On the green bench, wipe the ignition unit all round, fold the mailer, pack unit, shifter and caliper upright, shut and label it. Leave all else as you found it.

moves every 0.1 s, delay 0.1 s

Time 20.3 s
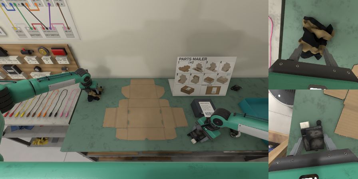C551 R595685305487599494459501591063e655582248 L420681387499599517600500504065e373589308 E500550

L500514499
L500504499
hold
hold
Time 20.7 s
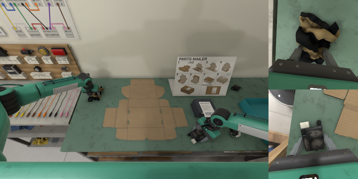C551 R595685305487599494459501591063e655582248 L420685387499598517600501504065e374591308 E500550

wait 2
L500500499
L500501499
L500502499500500500490
L499502499500500500490
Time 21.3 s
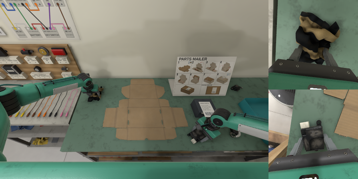C551 R595685305487599494459500591063e655582248 L420685387499598517600501504065e374591308 E500550

L499502499500500500490
hold
L500502499
L500502499500500499500
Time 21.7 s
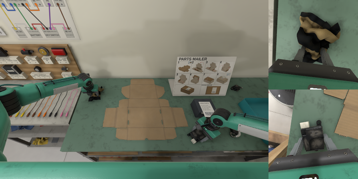C550 R595685306487599494459501591063e655582249 L419685388498598517600501504048e374591308 E500550

L500502499500500499490
L500502499500500499490
L501502499500500499494
hold
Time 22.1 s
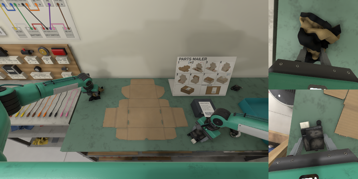C550 R595685306487599494458501591063e655582249 L419685388498598517600501504032e374591308 E500550

hold
L500501498
L500502498500500499490
L500502499500500499490
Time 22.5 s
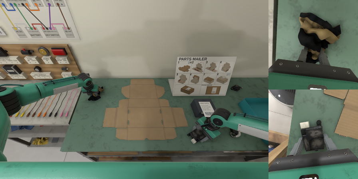C551 R595685306487599493459501591063e655582249 L419685388499598517600501504023e374591308 E500550

L500501499500500500493
hold
L501502499
hold
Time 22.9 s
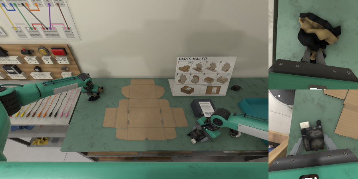C551 R595685306487599494459501591063e655582249 L419685388498598517600501504016e374591308 E500550

L500502499500500499492
L500501499500500499492
L500502498500500499495
hold
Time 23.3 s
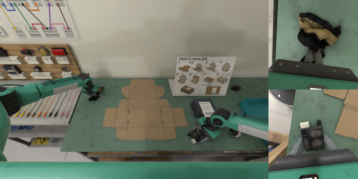C551 R595685306487599494458501591063e655582249 L419685388499598517600500504003e374591308 E500550

L500502499500500500500
hold
hold
hold
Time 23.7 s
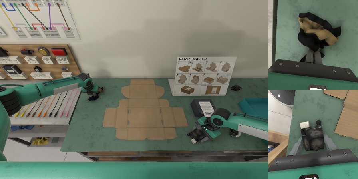C550 R595685306487599494459500591063e655582249 L419685388499598517600501504003e374591308 E500550

R500476499 L499478499
R499454500500501500500 L499454499
R494445502500503500500 L499440499e486471498
R487451506500507501500 L500442498
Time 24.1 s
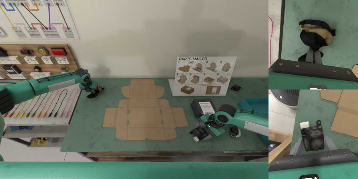C551 R594668306487599494462500592063e657576245 L420667387499598518600500504003e370584307 E500550

R476461514499521504500 L502444498
R466470521498536506500 L506447496500501500500
R458475526498544507500 L512450493502504498500
R454477528498545508500 L519453488504509495500e489481493
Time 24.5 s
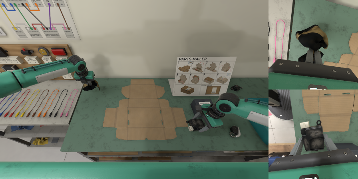C551 R582656314479598500505501600063e656577249 L422648386501598519600499501003e365575304 E500550

R453478528496544509500 L525457484507516492500
R453478528495544511500e487519530 L532460480509522490500
R453478528494544512500 L538463477510524489500
R454477528492543513500 L541465475510524488500
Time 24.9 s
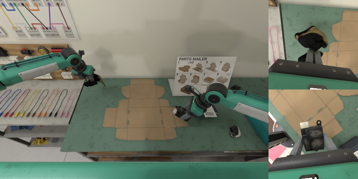C551 R562647327468594511563513576063e651585262 L436630378520594528595488472003e358569298 E500550

R455477529492543514500 L542466473511524489500
R454477529492543514500 L543466473513524489500
R454478528489542516500 L543465473515523490500
R454478528487540518500 L543465473517521490500e496498494
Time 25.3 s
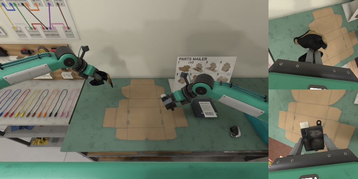C551 R543638340459589521590537523063e642595275 L454616366544584533578484439003e354569293 E500550

R454477528487539519500 L542465473518520490500e497499495
R454477528487539519500 L542464473519520490500e498500497
R455477527486538520500 L542464472519520490500
R455477528484537522500 L540466473518519491500
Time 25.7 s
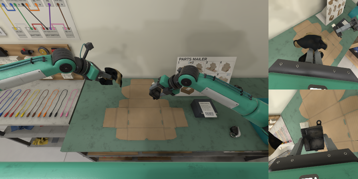C551 R524628353449581530573559464063e629605288 L471601355565566538555494416003e353569292 E500550

R455476528483536523500 L525478482511512494500
R455477528482535524500e456521522 L511494494
R455477528482535524500e454521520 L514509505
R458479526484532523500e453521517 L524520512
